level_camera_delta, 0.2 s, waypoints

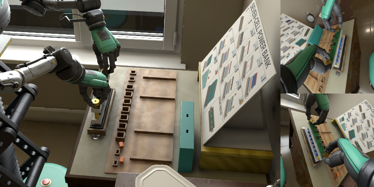R -136 792 985, 2 100 0, 82 -2 58, 16, tips 14 31 124, 24 63 126, 6 63 125, -10 41 57, -21 41 51. L -119 792 1159, 1 100 -2, -57 2 82, 16, tips 16 -32 124, 23 -62 125, 7 -64 125, -10 -41 57, -22 -41 52. Base. Camera 1714, 0 61 79, 100 0 0

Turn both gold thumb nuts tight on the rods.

R500500500500536499485t503520494i498489496m499491496r500500500l501499501 L501500500499535500486t500482494i499509497m499509497r500500500l500499499 B500500500
